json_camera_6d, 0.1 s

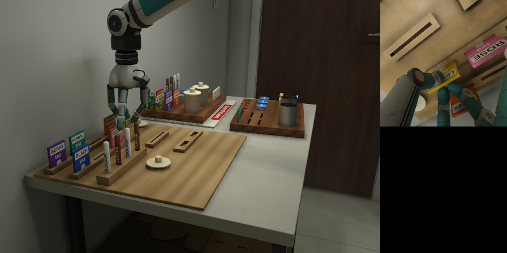R -167 -25 988, -1 95 32, -94 -11 31, 11, tips 0 -13 147, 113 -36 129, 9 12 146, -8 11 147, -113 -37 129. Base. Camera 1174, 1 -95 -33
{"arm": {"position": [-0.167, -0.025, 0.988], "rotation": [-0.333, 0.300, -0.894, -0.943, -0.113, 0.314], "gripper": 0.011, "thumb": [0.000, -0.013, 0.147], "index": [0.113, -0.036, 0.129], "middle": [0.009, 0.012, 0.146], "ring": [-0.008, 0.011, 0.147], "little": [-0.113, -0.037, 0.129]}, "base": [0.000, 0.000, 0.000]}

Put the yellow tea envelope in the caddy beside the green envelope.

{"arm": {"position": [-0.167, -0.023, 0.989], "rotation": [-0.333, 0.300, -0.894, -0.943, -0.114, 0.313], "gripper": 0.000, "thumb": [0.000, -0.008, 0.147], "index": [0.112, -0.036, 0.130], "middle": [0.007, 0.009, 0.146], "ring": [-0.005, 0.007, 0.147], "little": [-0.113, -0.037, 0.129]}, "base": [0.000, 0.000, 0.000]}
